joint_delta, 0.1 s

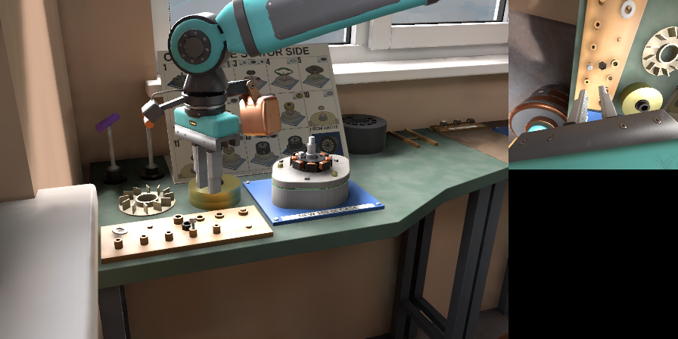R joints 0 14 93 0 72 130, 789 -1 96, 0 0 -100, 77 -64 0, 22. Base. Camera 611 690 396, 14 -92 -36, -99 -14 -1

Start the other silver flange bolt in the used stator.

R480523486499490468500 B500500500
